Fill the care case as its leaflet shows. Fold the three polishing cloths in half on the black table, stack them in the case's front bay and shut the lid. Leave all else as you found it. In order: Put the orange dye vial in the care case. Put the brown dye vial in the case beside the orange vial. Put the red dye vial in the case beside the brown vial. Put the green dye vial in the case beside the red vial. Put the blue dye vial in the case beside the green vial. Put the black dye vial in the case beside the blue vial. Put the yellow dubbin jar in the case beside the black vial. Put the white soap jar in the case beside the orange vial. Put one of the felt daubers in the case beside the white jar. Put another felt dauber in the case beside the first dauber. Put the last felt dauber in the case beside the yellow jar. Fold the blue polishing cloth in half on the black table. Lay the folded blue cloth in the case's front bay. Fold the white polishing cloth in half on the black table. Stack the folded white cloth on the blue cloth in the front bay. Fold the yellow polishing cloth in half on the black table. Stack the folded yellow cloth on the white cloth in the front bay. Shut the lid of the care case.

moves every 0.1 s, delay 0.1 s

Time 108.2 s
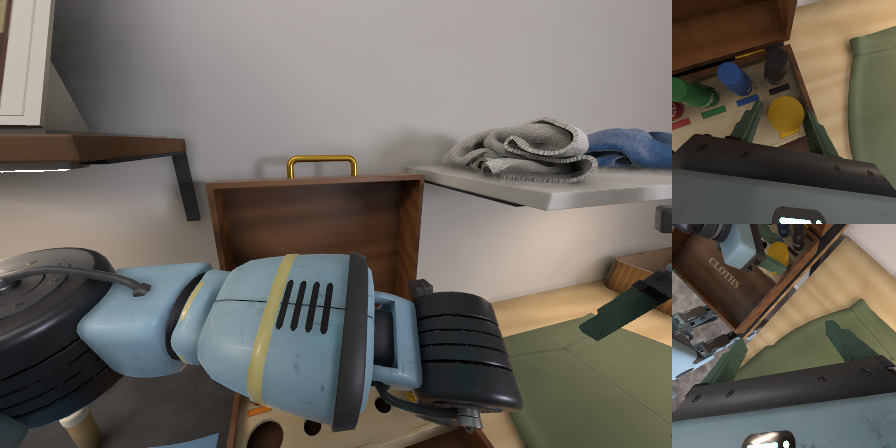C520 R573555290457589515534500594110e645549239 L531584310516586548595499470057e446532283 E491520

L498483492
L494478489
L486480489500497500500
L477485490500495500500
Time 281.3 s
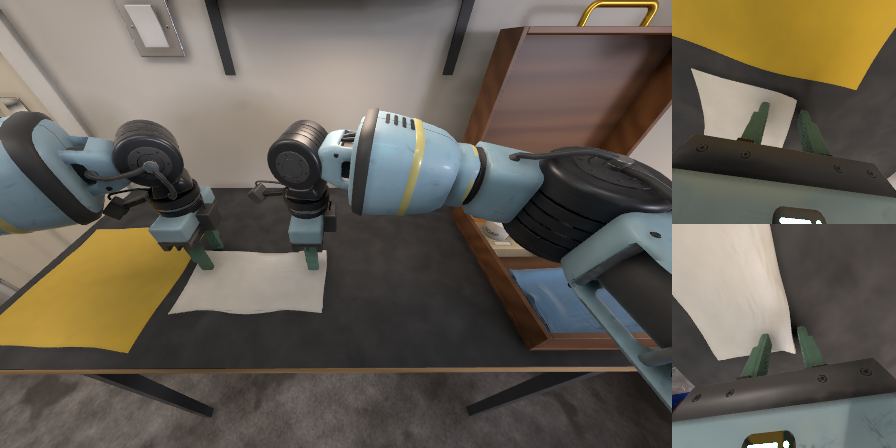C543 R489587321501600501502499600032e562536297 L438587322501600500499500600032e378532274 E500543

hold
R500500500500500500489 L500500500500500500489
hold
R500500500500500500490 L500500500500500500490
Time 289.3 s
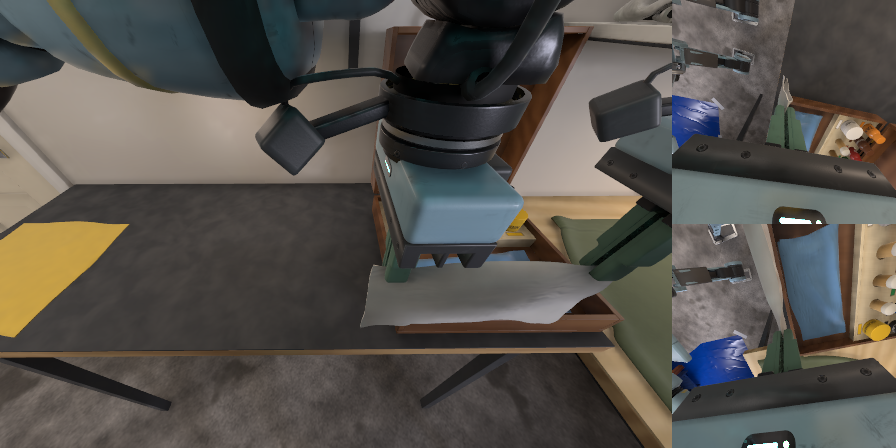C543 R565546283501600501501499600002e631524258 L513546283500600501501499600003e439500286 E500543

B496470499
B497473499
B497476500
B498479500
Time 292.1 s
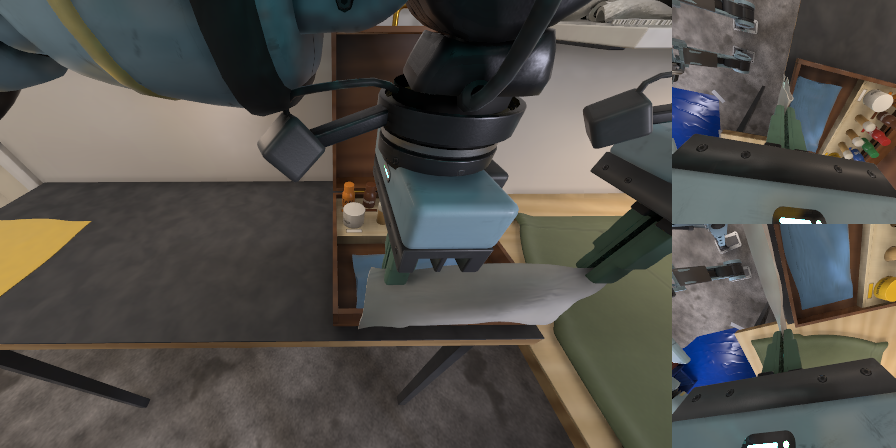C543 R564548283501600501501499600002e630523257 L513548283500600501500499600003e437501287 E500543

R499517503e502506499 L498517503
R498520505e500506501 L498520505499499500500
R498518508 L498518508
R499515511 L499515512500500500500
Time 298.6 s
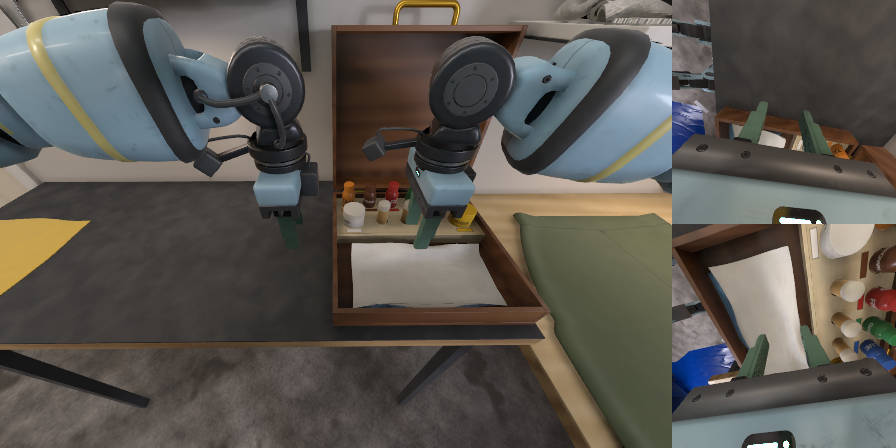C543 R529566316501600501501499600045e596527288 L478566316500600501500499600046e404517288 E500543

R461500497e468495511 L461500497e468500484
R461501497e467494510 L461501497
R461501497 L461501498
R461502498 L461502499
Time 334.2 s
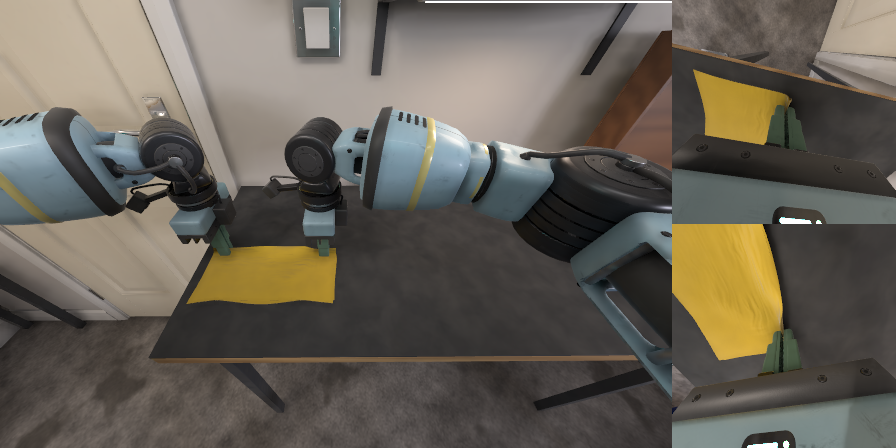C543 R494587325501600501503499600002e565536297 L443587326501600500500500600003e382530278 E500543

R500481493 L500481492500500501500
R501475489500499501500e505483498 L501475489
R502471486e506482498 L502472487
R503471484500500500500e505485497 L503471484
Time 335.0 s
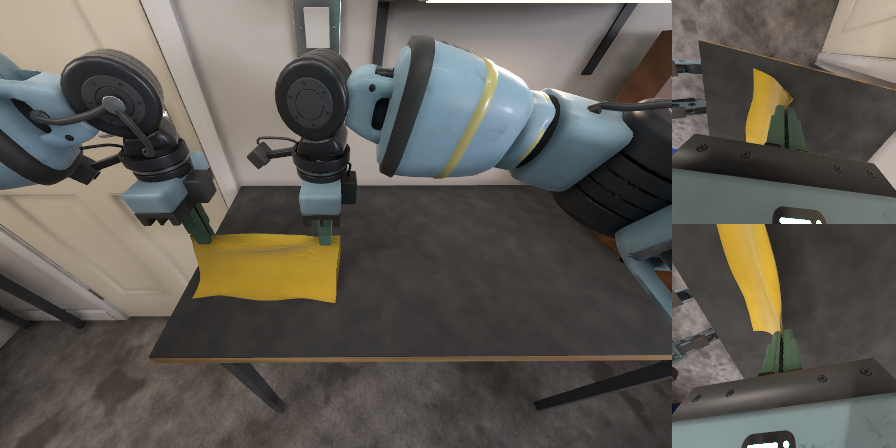C543 R497566314500600501502499600002e571523294 L446565314500600501500499600003e381520274 E500543

R518478484 L518478485
R521479485 L522479485e512484504
R525481486e524484490 L525480485e515482505
R527483487e527480487 L527483486
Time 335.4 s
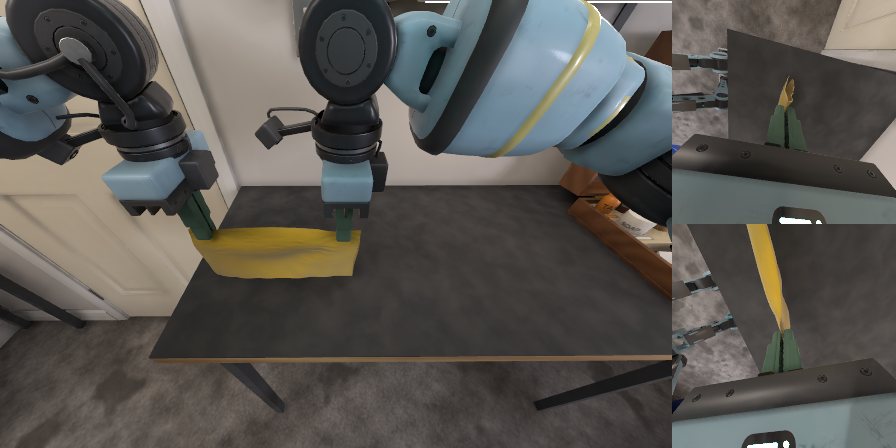C543 R505556307500600501502499600002e580517291 L454556307500600501500499600003e387514276 E500543

R528486488e527487488 L528486488
R529489490e527494489 L529489491
R530491493 L530491493
R531493493 L531493493
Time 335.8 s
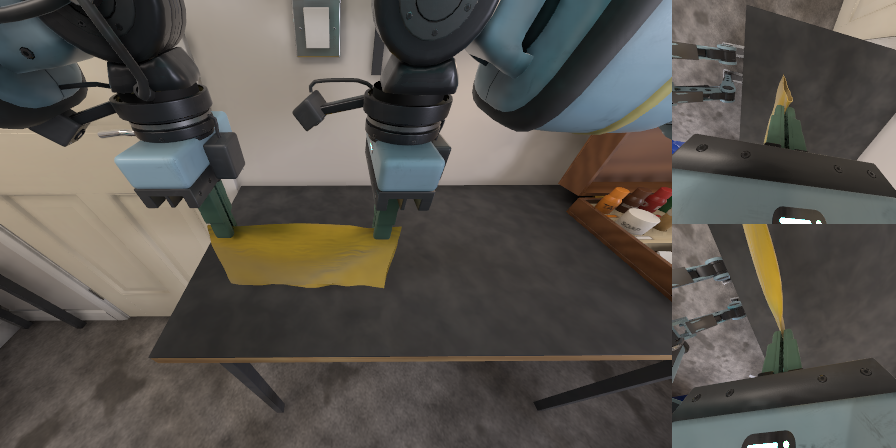C543 R518550301500600501502499600002e592514286 L467550302500600501500499600003e396508280 E500543

R532494493 L532494493
R533494494 L532495493
R533495494 L533496493e528489507
R532497494 L533497494
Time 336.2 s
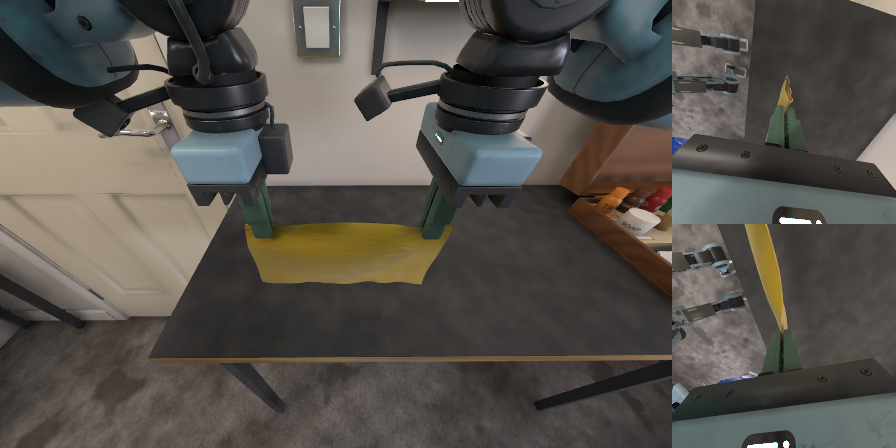C543 R532547298500600501502499600002e605515280 L481547299500600501501499600003e408504284 E500543

R532498494 L532497495
R533498496e526503481 L532498496
R533498497 L533498497
R533498498 L533498497
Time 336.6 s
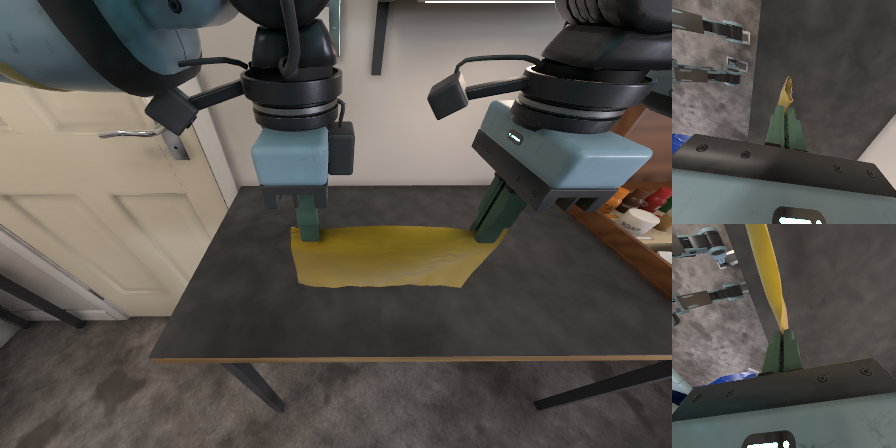C543 R546546296500600501502499600002e616518272 L495546297500600501501499600003e422502286 E500543

R532499499 L533499498
R529499499e519502480 L529500500
R524500500e516497480 L523500500
R516499500e510497486 L516500500
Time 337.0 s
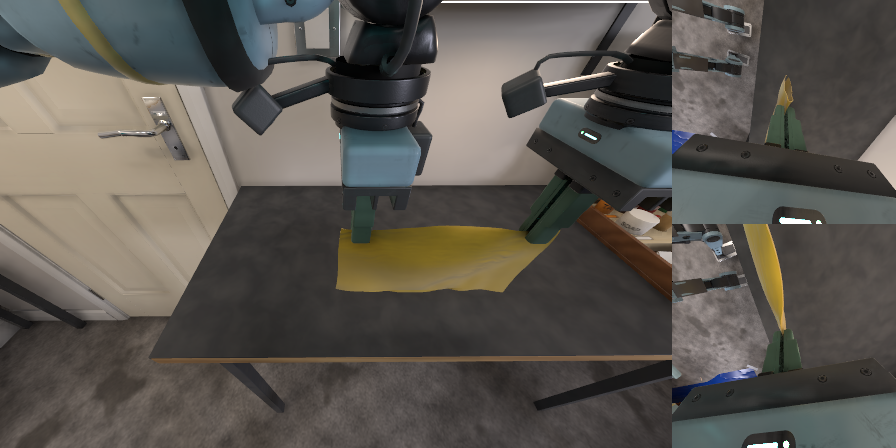C543 R560546295500600501502499600002e625519263 L508546296500600501501499600003e434501287 E500543

R509499500 L510500500
R504500500
hold
hold
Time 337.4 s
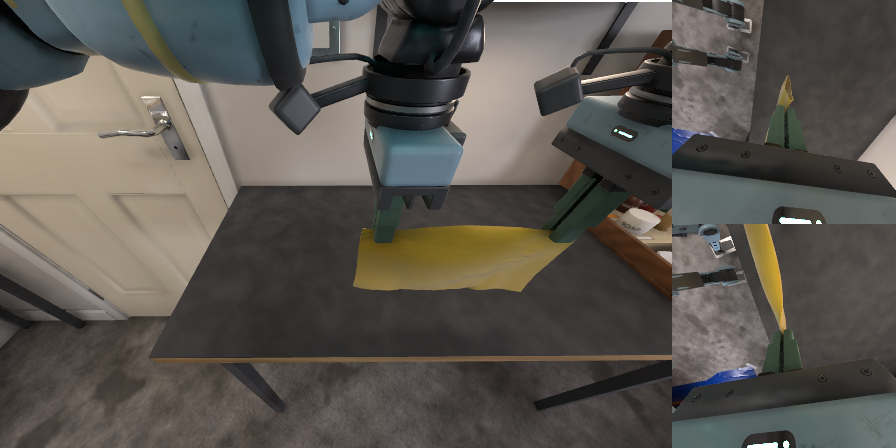C543 R563546295500600501502499600002e626519261 L512546296500600501501499600003e436501287 E500543

hold
hold
hold
hold
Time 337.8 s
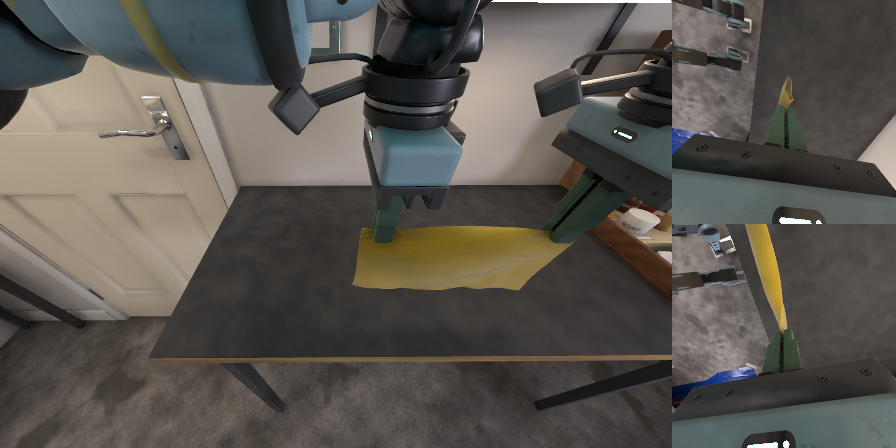C543 R563546295500600501502499600002e626519261 L512546296500600501501499600003e436501287 E500543

B500499500
B500497500
B499494500
B499491500
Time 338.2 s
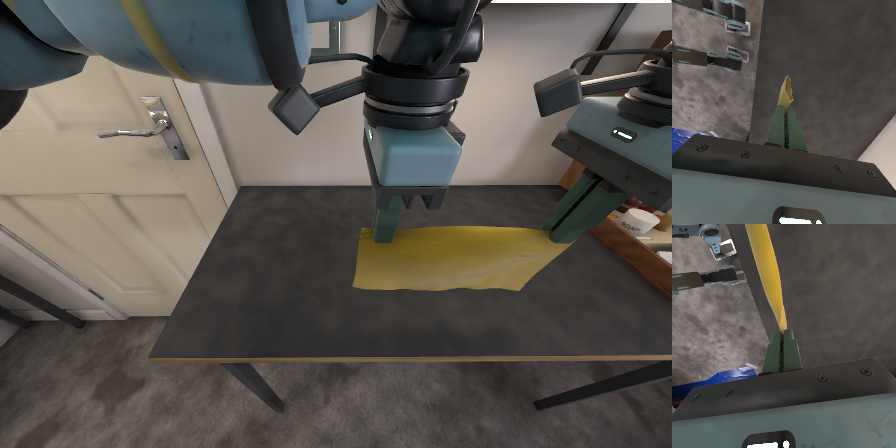C543 R563546295500600501502499600002e627519261 L512546296500600501501499600003e437501287 E500543

B499489500
B498487500
B498484500
B498482499
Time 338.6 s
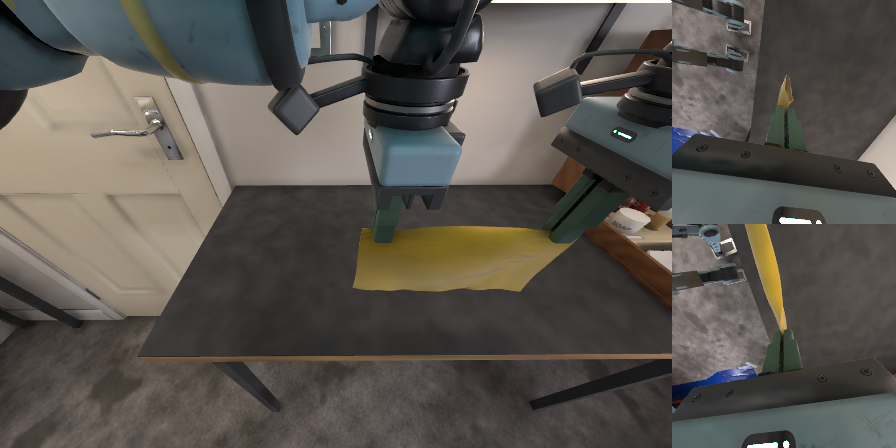C543 R563546295500600501502499600002e628519261 L512546296500600501501499600003e438501287 E500543

B497480499
B497478500
B497476500
B497474500
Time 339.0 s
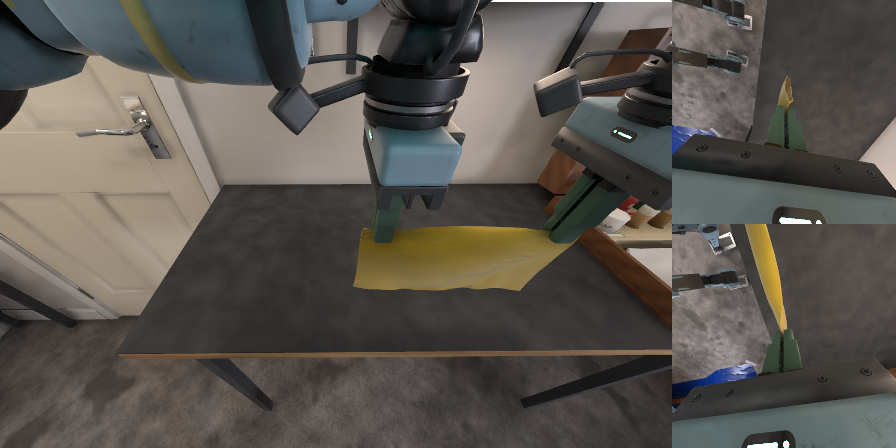C543 R563546295500600501502499600002e628519261 L512546296500600501501499600003e438501287 E500543

L501500500 B497473499
B496471499
B496469500
B496467500
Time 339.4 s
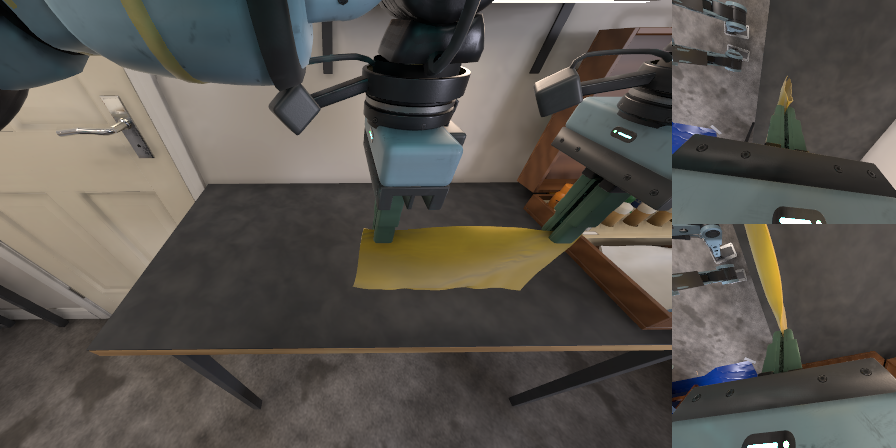C543 R563546295500600501502499600002e626519261 L512546296500600501501499600003e437501287 E500543

B496466499
B495465499
B495464500
B495463500
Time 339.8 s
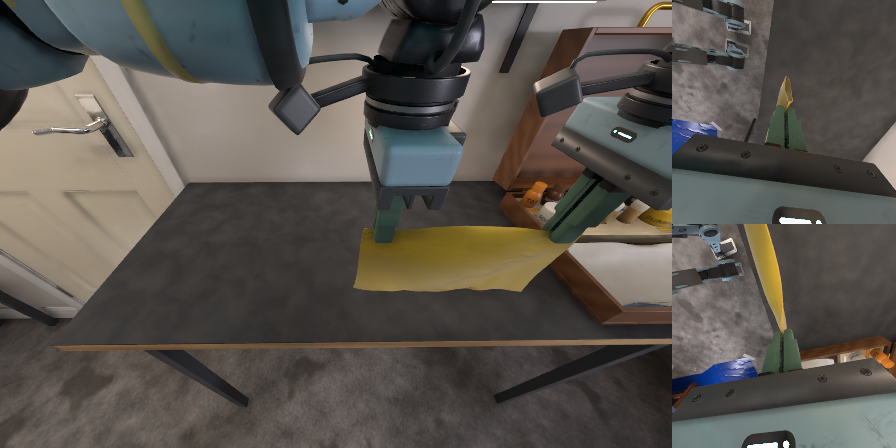C543 R563546295500600501502499600002e628519261 L512546296500600501501499600003e439501287 E500543

B496462499
B496461499
B495461499
B495461500
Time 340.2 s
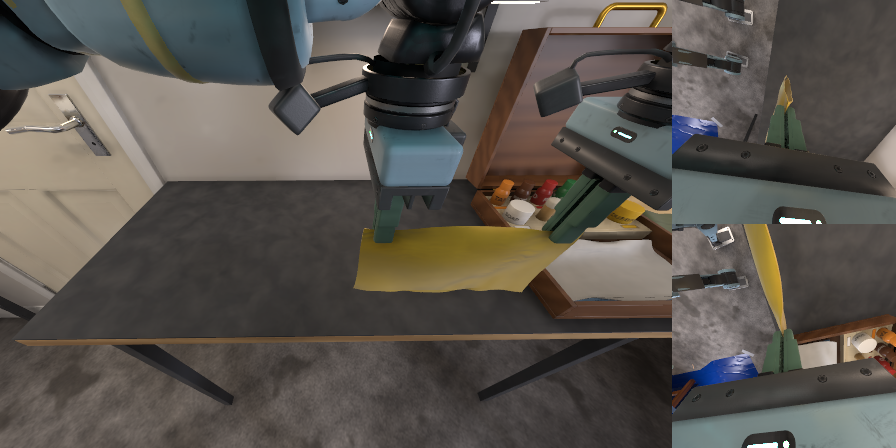C543 R563546295500600501502499600002e629519260 L512546296500600501501499600003e439501287 E500543

B495461500
B495460499
B495460499
B495461499
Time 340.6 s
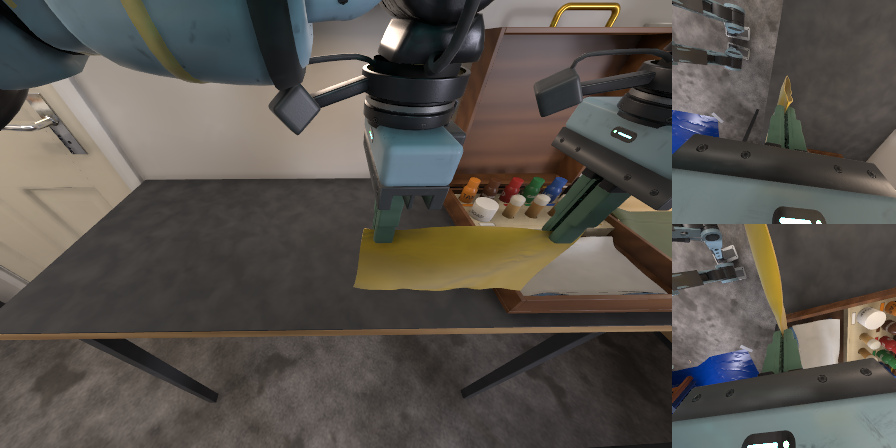C543 R563546295500600501502499600002e629519261 L512546296500600501501499600003e439501287 E500543

B495461500
B495462500
B495463499
B495463499
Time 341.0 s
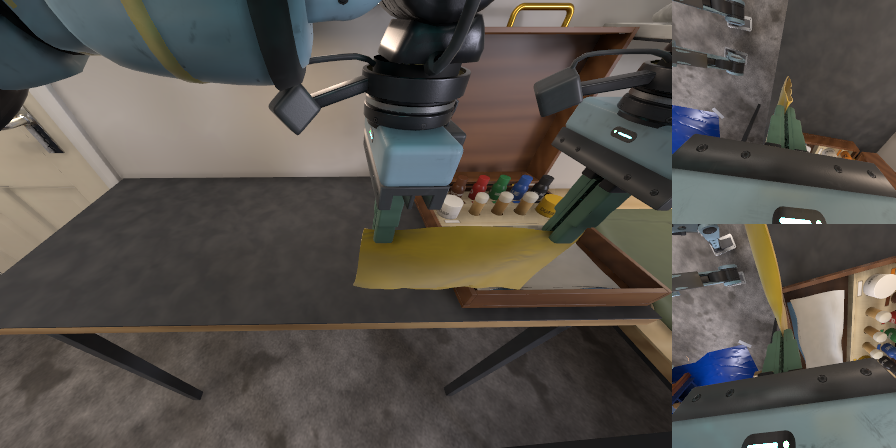C543 R563546295500600501502499600002e628519261 L512546296500600501501499600003e438501287 E500543

B496464500
B496466500
B496467499
B496468499
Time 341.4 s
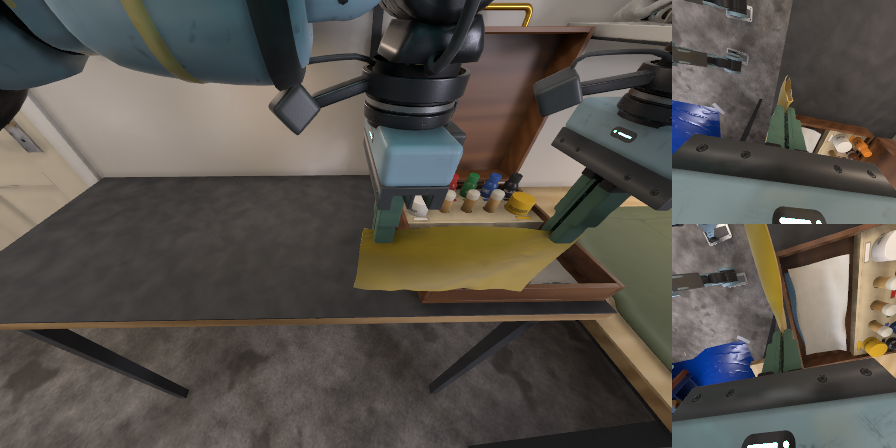C543 R563546295500600501502499600002e626519261 L512546296500600501501499600003e436501287 E500543

B496469500
B496471500
B496473499
B497475499
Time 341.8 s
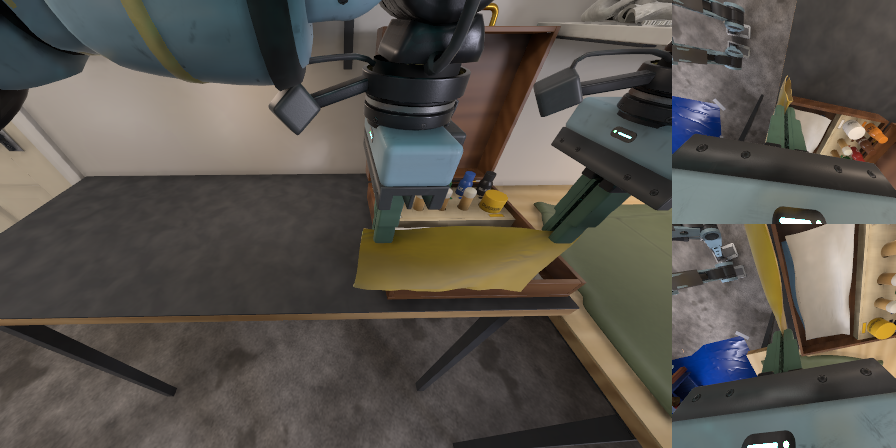C543 R563546295500600501502499600002e628519261 L512546296500600501501499600003e438501287 E500543

B497477500
B498479500
B498481500
B498484500
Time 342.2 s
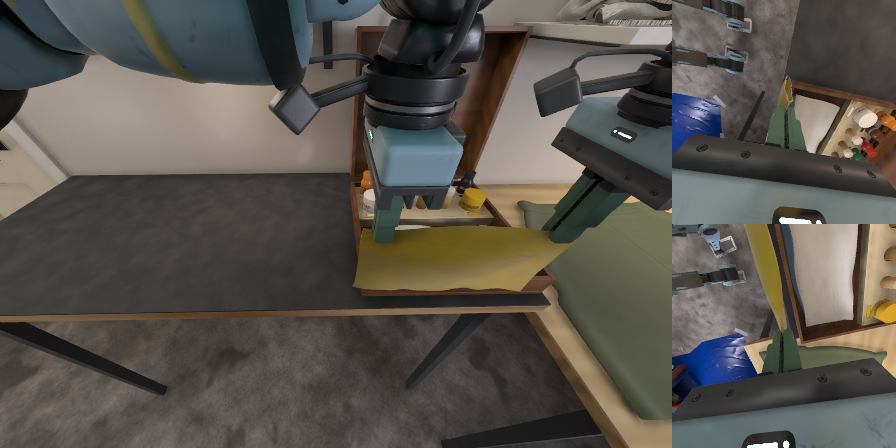C543 R563546295500600501502499600002e627519261 L512546296500600501501499600003e437501287 E500543

B498486500
B498488499
B499490499
B499493500
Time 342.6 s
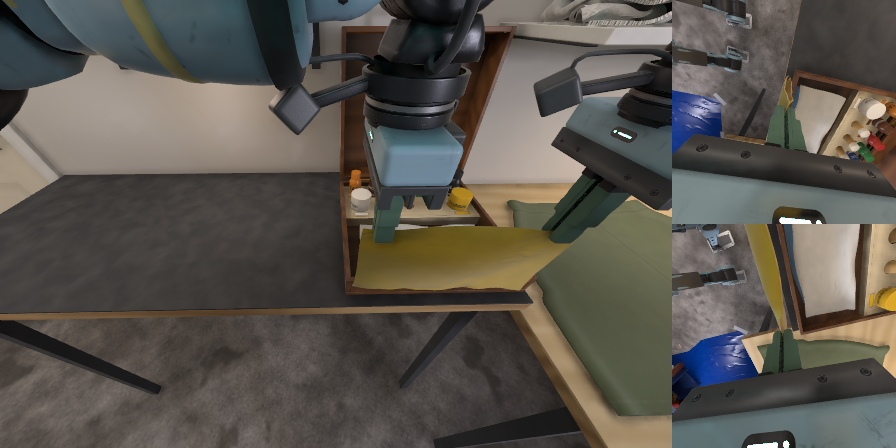C543 R563546295500600501502499600002e627519261 L512546296500600501501499600003e437501287 E500543

B499495500
hold
hold
hold
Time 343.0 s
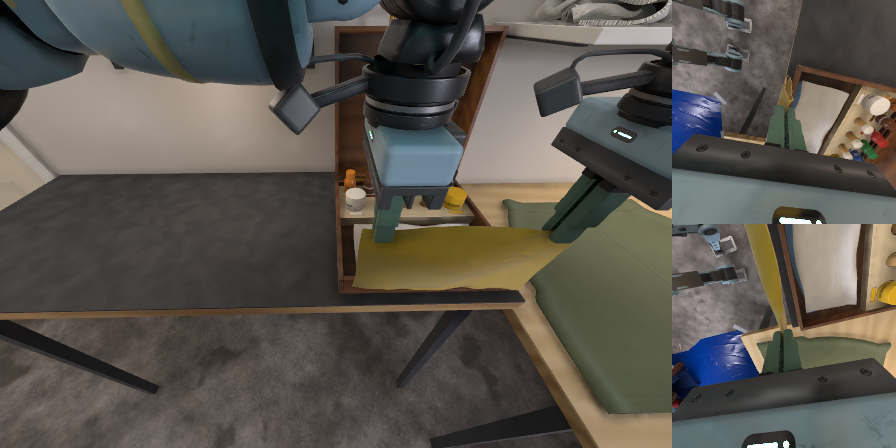C543 R563546295500600501502499600002e626519261 L512546296500600501501499600003e436501287 E500543

hold
hold
hold
hold
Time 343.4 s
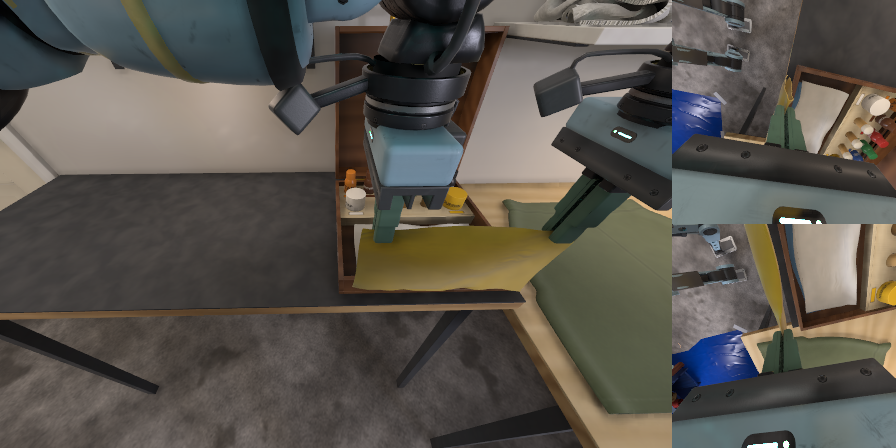C543 R563546295500600501502499600002e626519261 L512546296500600501501499600003e436501287 E500543

R501502501 L501502500
R501504501 L502505501
R503508503 L503509502
R504512505 L503512503
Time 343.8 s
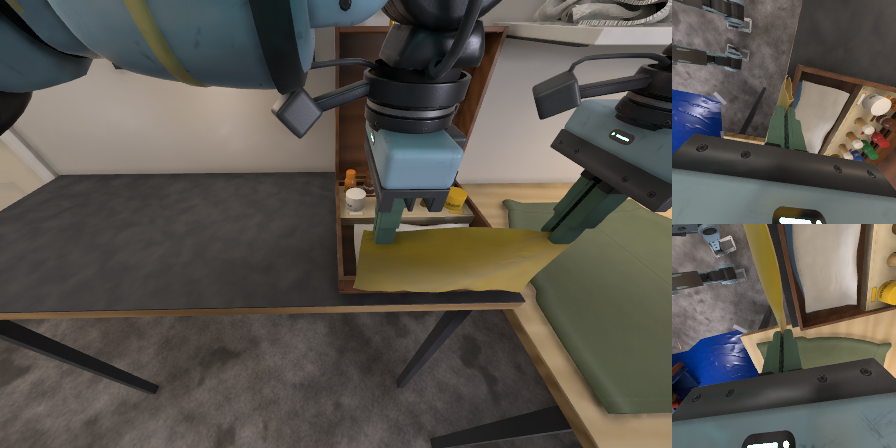C543 R564547296500600501502499600002e627520261 L513547296500600501501499600003e437502288 E500543

R504516507 L504516505500499500500
R504519508500499500500 L504518507
R504518510 L503518510
R503516512 L503516512
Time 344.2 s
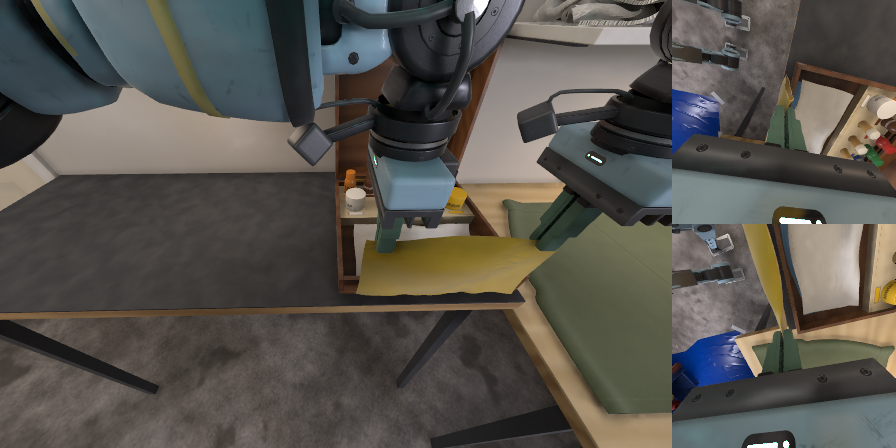C543 R566555299500600500501500600002e628524261 L514554299500600501500499600003e439506290 E500543

R501514515 L502514515
R500512518 L500512518
R499510520 L499511520
R499510519e493499508 L499510520
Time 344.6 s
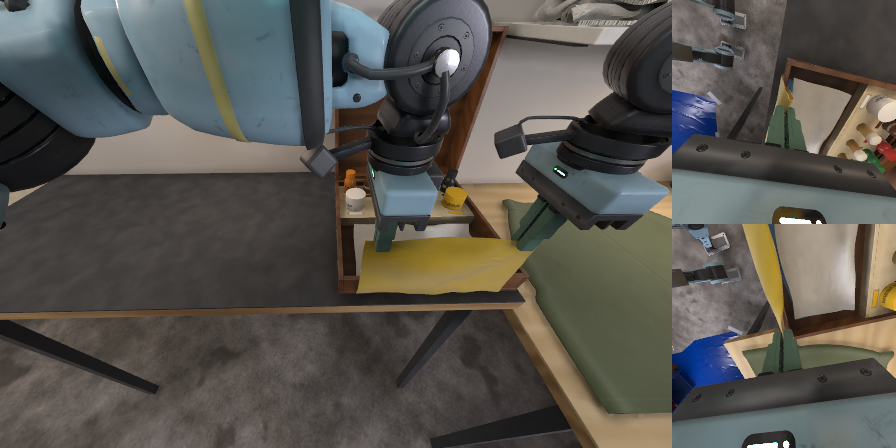C543 R566560306500600500501500600002e626527264 L515560306500600500500500600003e440510292 E500543

R500510519e493500508 L500509519
R501509520 L500509519
R500509520 L500509519
R500509519 L500509519
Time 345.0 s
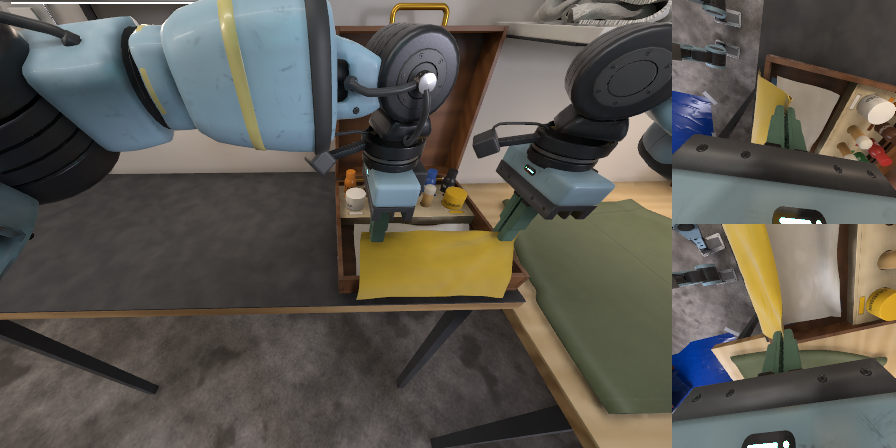C543 R566564315500600500501500600002e624528268 L515564315500600500500500600003e442514293 E500543

R500510518 L500510519501500500500
R500511518 L500510519
R500512518 L500511518
R500511518 L500512518
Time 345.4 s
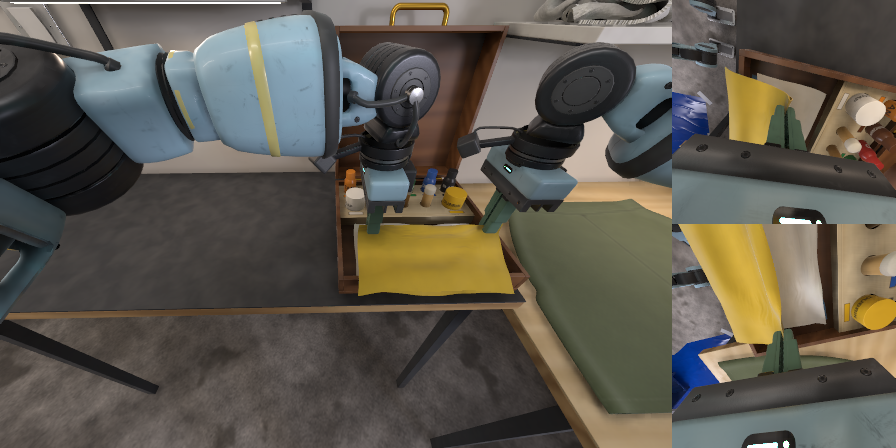C543 R566569323500600500501500600002e621530271 L515568323500600501500499600003e444517294 E500543

R500512518 L500512518
R500512518 L500512518
R500513517e492500507 L500513517
R500514515e494501506 L501514515
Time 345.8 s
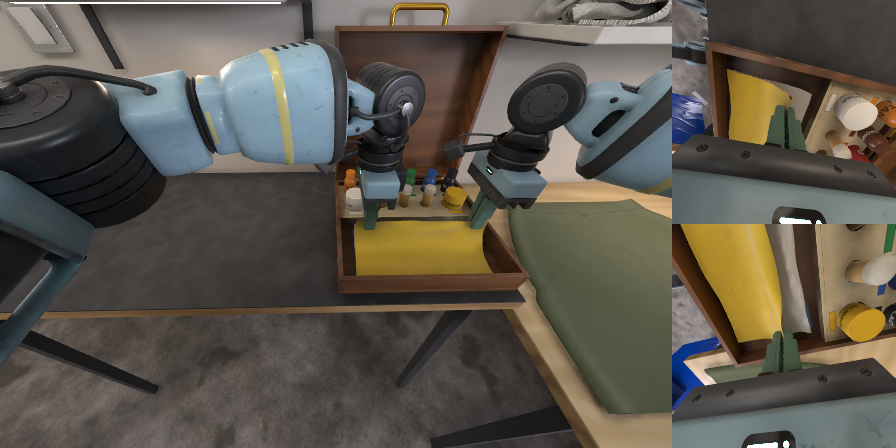C543 R566574331500600500501500600002e617531275 L515574331500600501500499600003e448522295 E500543

R500514511 L500514511
R500513507 L500513508
R500509505 L500509505
R500506503 L500506502
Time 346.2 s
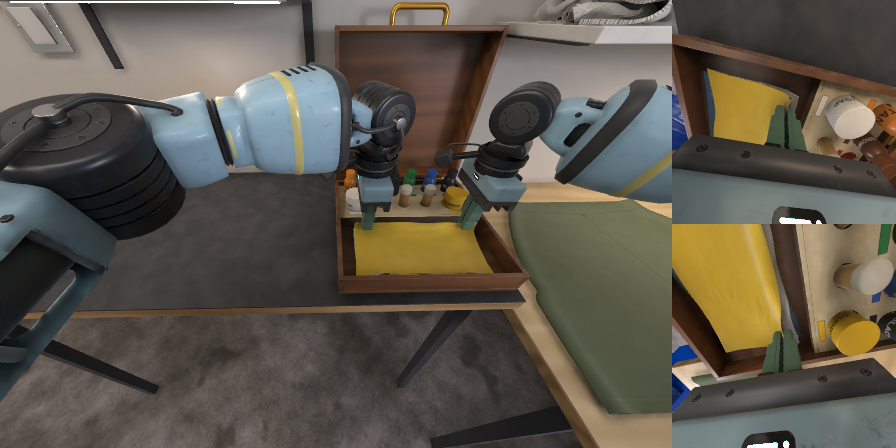C543 R566580335500600501501499600002e616533276 L515580335500600500500500600003e450525295 E500543

hold
hold
hold
R500500503500500500520 L500499504500500500520
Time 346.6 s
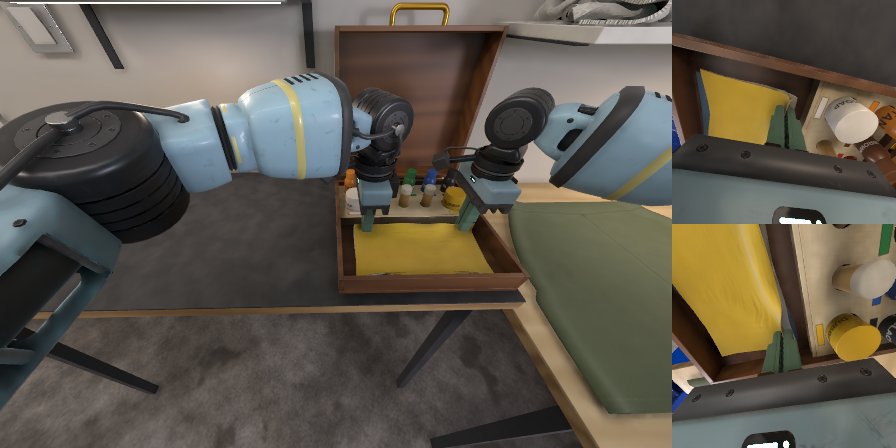C543 R566581336500600501501499600002e616534277 L515581336500600501500499600003e450526295 E500543

R500499507 L500499507
R500498508 L500499508
R500498507 L500498507
R500496505 L500496505
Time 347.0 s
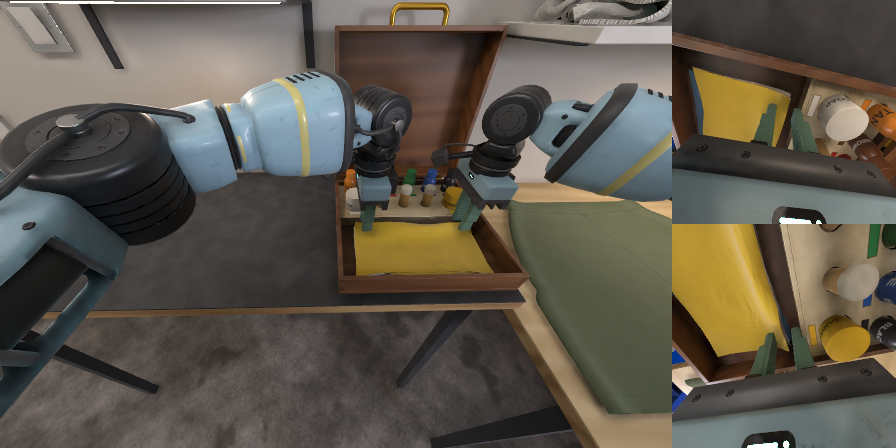C543 R567580339500600501501499600022e614534278 L515580338500600500499500600021e452526295 E500543

R500494503 L500493505501500500503
R500489501 L501487504
R500485498500500500508 L501482500501500500506
R500481493 L500480493
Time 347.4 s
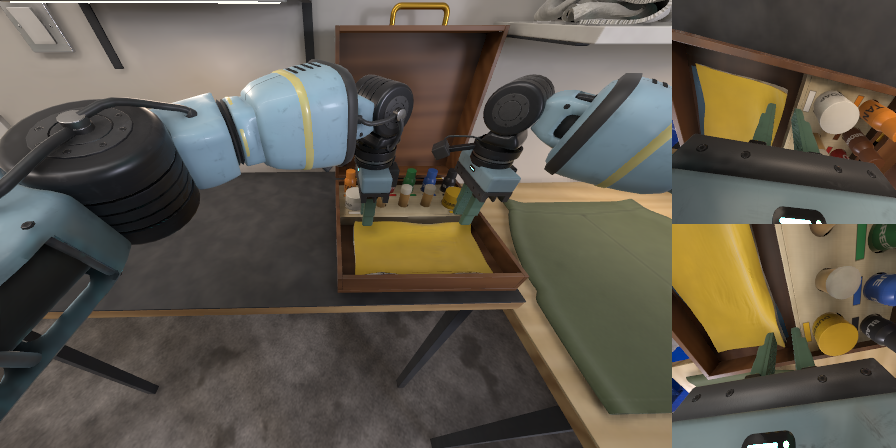C543 R567576339500600501501499600024e613532278 L516576339500600500499500600030e453524294 E500543

R500480490 L499480490
R500487493 L500487494
hold
hold
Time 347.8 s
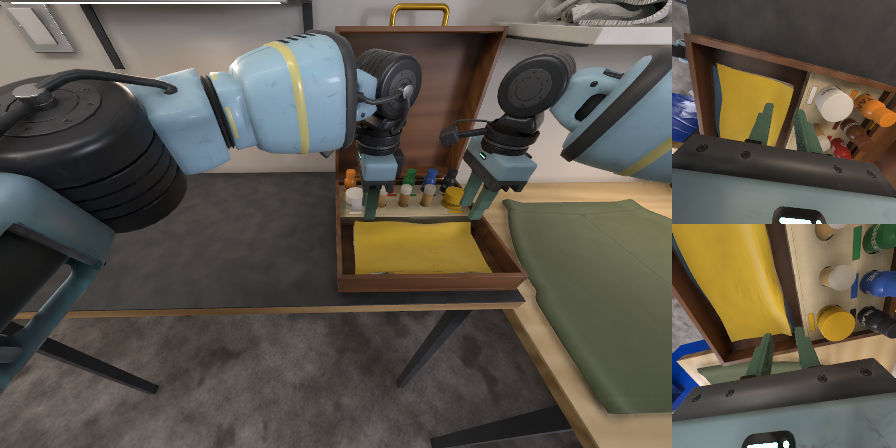C543 R567570336500600501501499600030e614530277 L515570337500600501499499600030e452521294 E500543

R500500501 L500501500
hold
hold
hold
R499497499501500500500 L498498498e497494499
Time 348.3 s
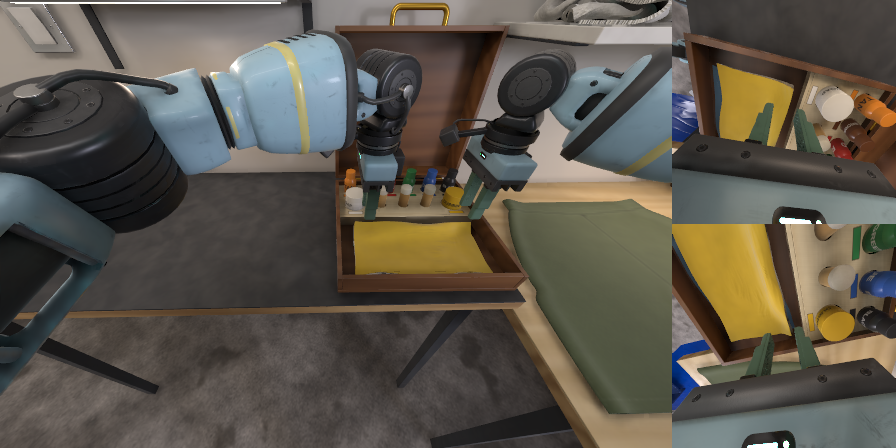C543 R567570336500600501501499600030e614530277 L515570337500600501500499600030e452521294 E500543

R498492497502500499500 L496496497
R497484495504500499500 L492491495
R495478493506500500500 L488489492
R493472492508500500500e506485491 L484486490
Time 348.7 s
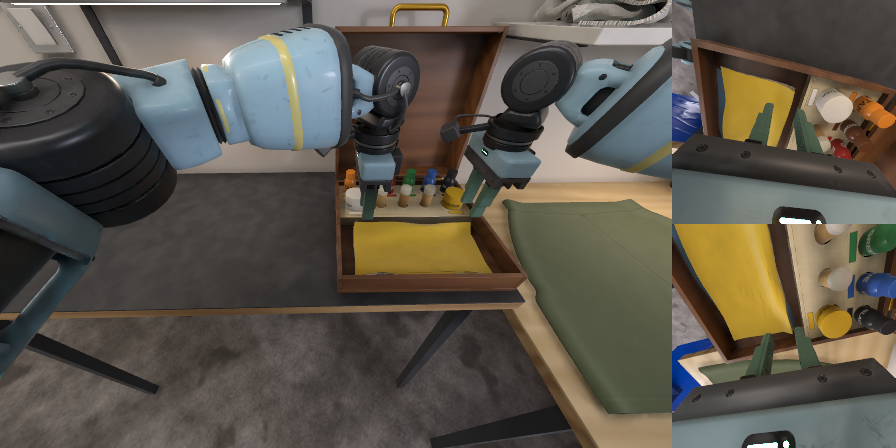C543 R565566335501600505501495600030e615527276 L513568335500600501499499600030e447518294 E500543

R492467492510500500500 L481486488
R491465495510500500500 L479488488
R492465498510500500500 L478493488499500499500
R492466502511500500500 L477495489
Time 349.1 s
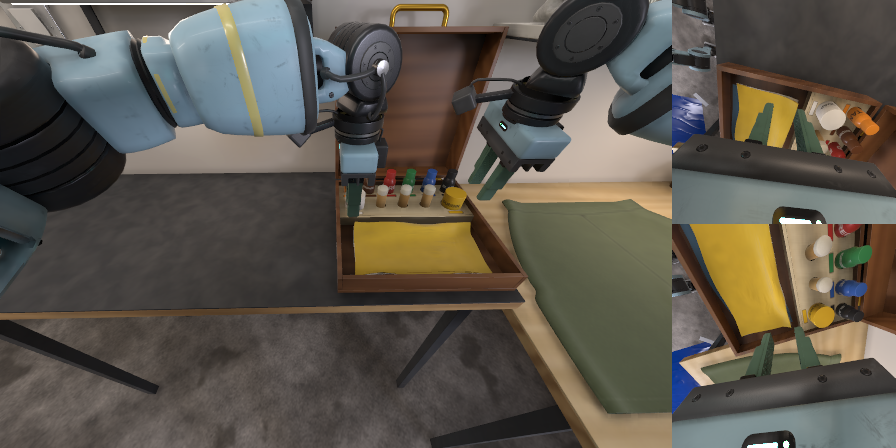C543 R562551332501598520501480598030e616521273 L504562330500600501500499600030e435514293 E500543

R491466504512500500500 L476496490
R491465506513500500500 L475496490
R491466507513500500500e495484497 L474497490
R490466508514500500500e495484497 L473498490
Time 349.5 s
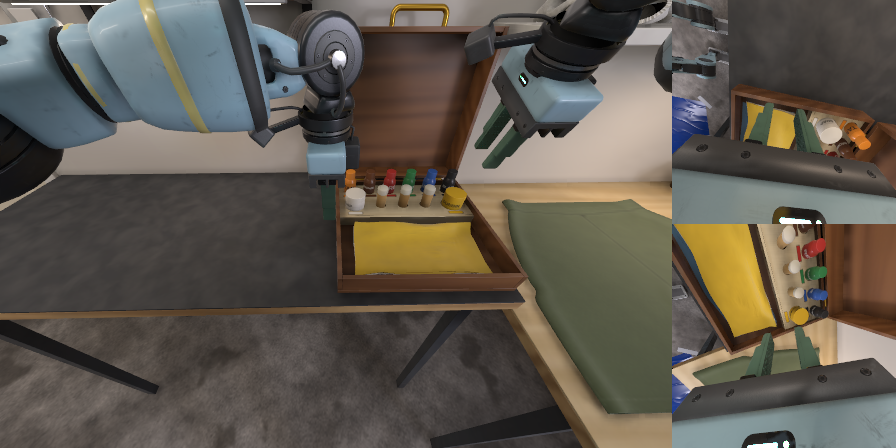C543 R558536334501592538501462592030e615514272 L493561325501600501500499600030e422513292 E500543

R489466508514500500500e494486498 L473498490
R488466509514500500500e493487499 L474498491
R488467510514500500500e492488500 L474499491
R488466510513500500500e491487500 L474499491
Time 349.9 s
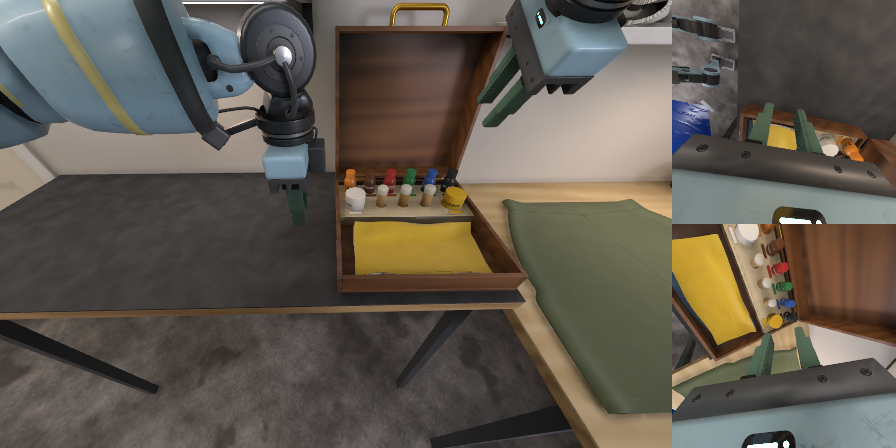C543 R553521338502582557501443582030e611508271 L482560321501600501500499600030e410512288 E500543

R488466511513500500500 L474500491
R489465515513500500500 L474501491
R489464519513500500500 L474502491
R489465523512500500500e483495509 L474502492
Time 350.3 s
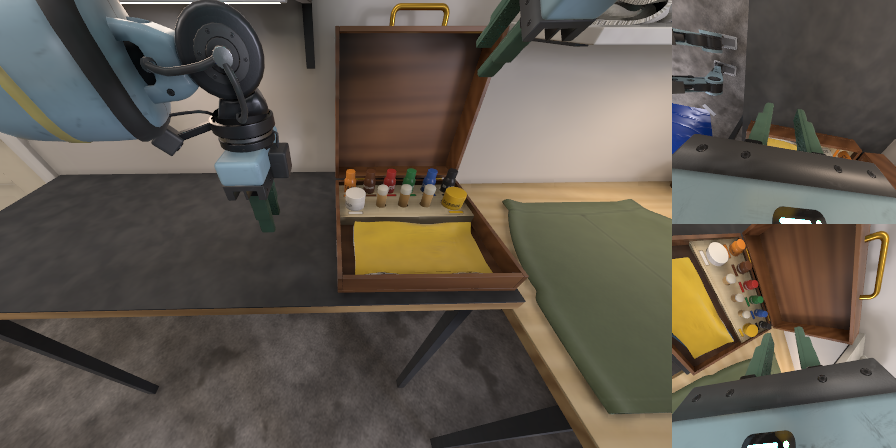C543 R548505344502570572501428570030e606503273 L470560317501600501500499600030e399514284 E500543

R490467526512500500500e482498511 L474502492
R491475529512500500500e485499509 L474502492
R492483529512499500500e488499507 L474502492
R493490530509499500500 L474502492
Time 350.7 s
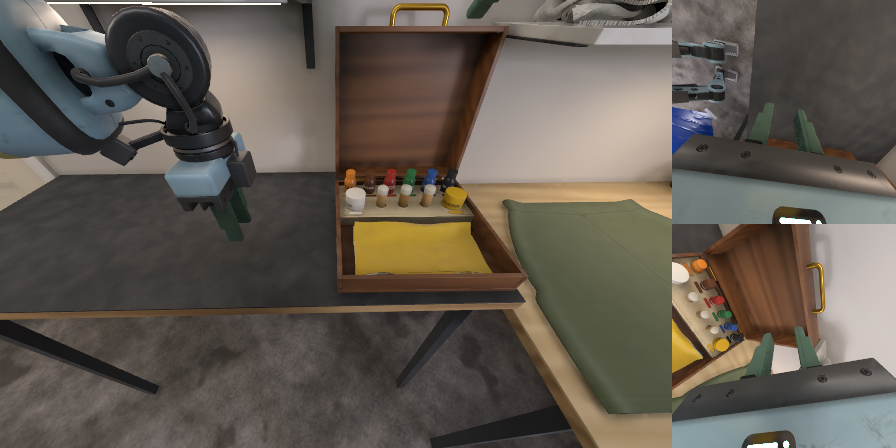C543 R544493355502556583500417556030e599502277 L459561314501600501500499600030e389516278 E500543

R494495532506500500500 L474502492e479503484
R495498534504500500500 L474503493e480504484
R496499536504500500500 L474504493e481505484
R498499534504500500500 L477504494
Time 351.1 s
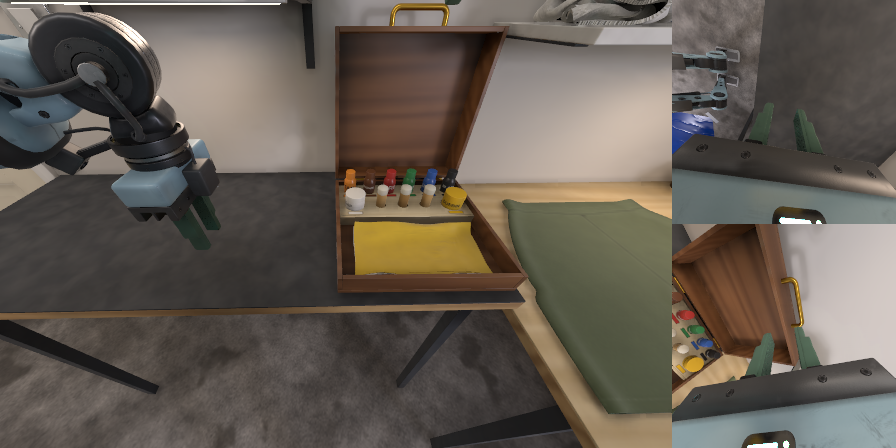C543 R542490370502549587500413549030e591503281 L447562310501600501500499600030e379518271 E500543

R498499529503500500500 L481503495
R500499520502500500500 L487502496
R500499512 L493501498
R500499505501500500500
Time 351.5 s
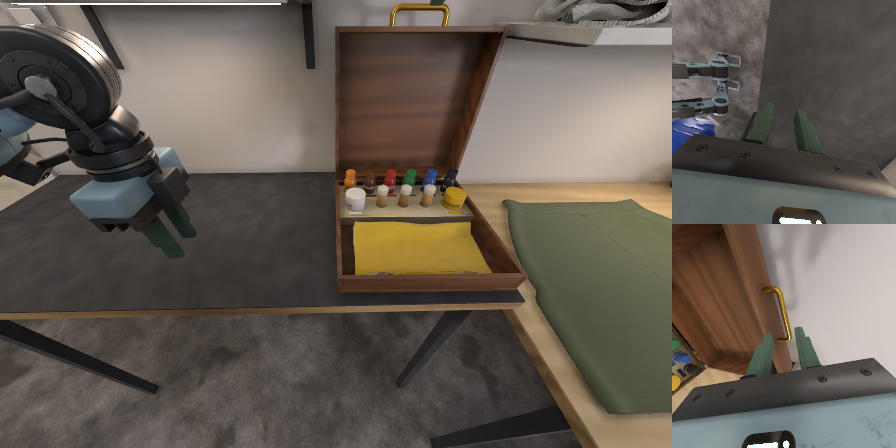C543 R542490381502546589500411546030e586504284 L440563308501600501500499600030e375520267 E500543

L499500500
hold
R501500500
hold
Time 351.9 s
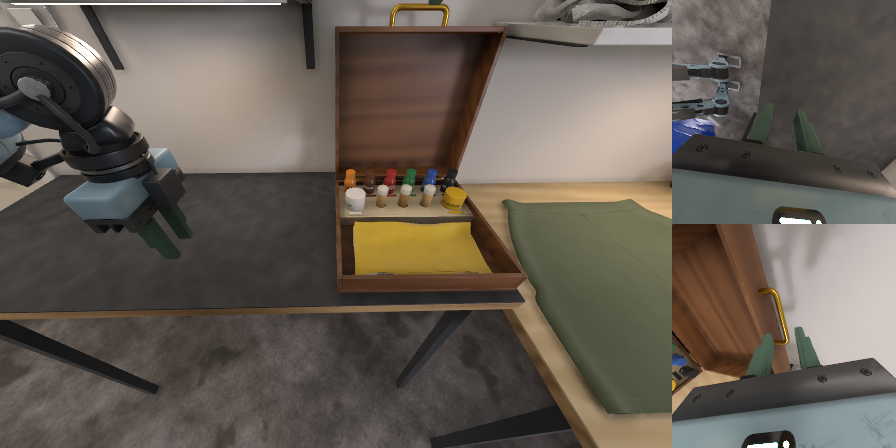C543 R541490382502545589500411545030e585505284 L439563308501600501500499600030e375520267 E500543

R500501502
R499501503
R497502506
R497504509500500500497
R497506512
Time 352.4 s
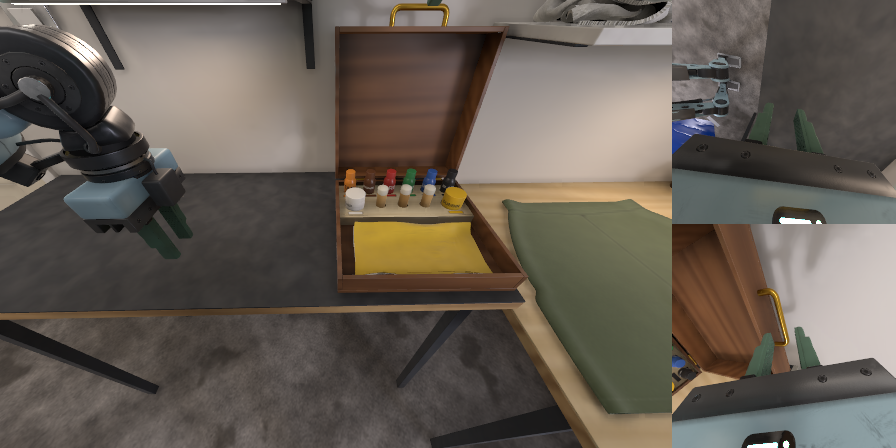C543 R541491384502545589500411545030e583505285 L439563308501600501500499600030e375520267 E500543

R496506514501499500500
R497507515
R498507515500500501497
R499508514500500501500
